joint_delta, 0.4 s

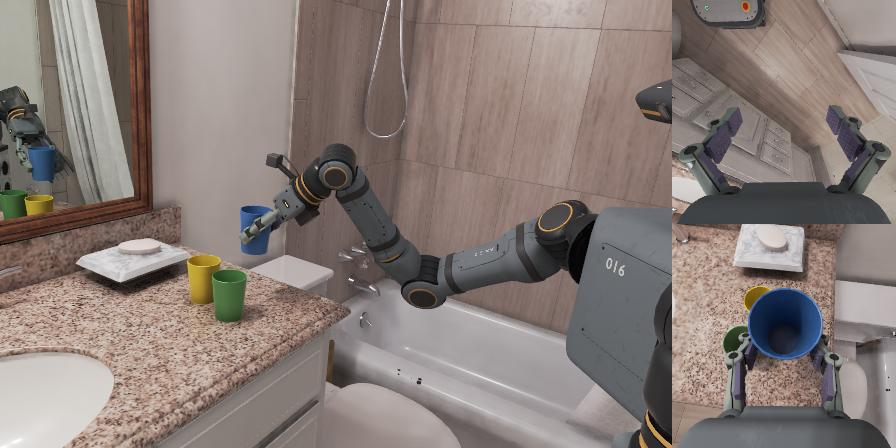R joints 40 37 105 11 -106 -148, 591 -461 154, 56 -45 -70, -62 -78 0, 57. L joints 0 137 117 134 -71 19, 401 337 143, 0 0 -100, 0 100 0, 106. Torso joints 590. Camera 660 517 484, -22 -93 -29, -98 20 8

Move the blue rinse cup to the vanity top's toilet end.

R310674571648603664496 L498503499501502499500
